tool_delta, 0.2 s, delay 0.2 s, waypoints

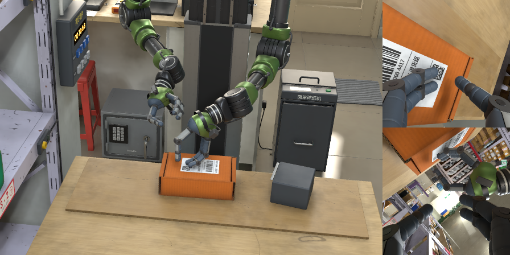R -37 943 1742, 24 12 -96, 84 -52 15, 39, tips 0 -29 146, 12 28 147, -12 28 147. L 18 1015 1621, -43 83 -35, -83 -52 -20, 25, tips 0 22 146, 12 -21 147, -12 -20 146. Base. Camera 1116, 2 49 87, 100 -4 0

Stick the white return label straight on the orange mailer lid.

R500500500500500500499t500501500i500500500m500499500 L513484481500499501502t500500500i500500500m500499500 B500500500
